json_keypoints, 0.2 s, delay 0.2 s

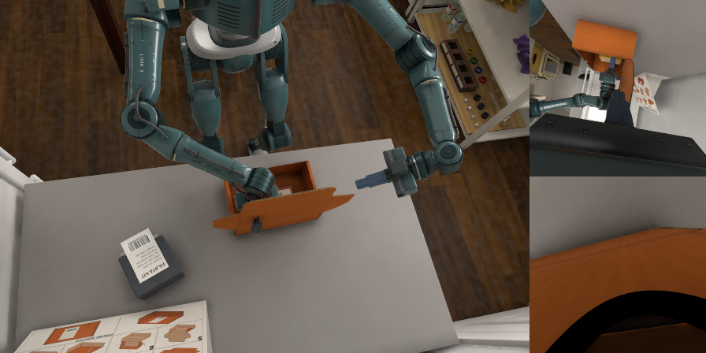R 526 -84 16, 1 2 -100, -7 -100 -2, 70. L 570 167 178, -7 -89 -45, 100 -9 2, 0. Base. Camera 814 -226 1035, -35 18 -92, 27 96 8
{"right": {"points": [525.3, -86.2, 135.6, 529.3, -39.3, 16.3, 523.0, -129.3, 14.8]}, "left": {"points": [578.4, 274.3, 232.3, 580.1, 166.6, 178.6, 560.2, 168.3, 178.1]}, "base": [0.0, 0.0, 0.000]}

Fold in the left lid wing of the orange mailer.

{"right": {"points": [525.3, -86.9, 128.4, 529.2, -39.8, 9.2, 523.1, -129.7, 7.5]}, "left": {"points": [622.1, 247.4, 226.2, 625.9, 138.3, 175.5, 606.0, 139.5, 175.3]}, "base": [0.0, -0.1, 0.000]}
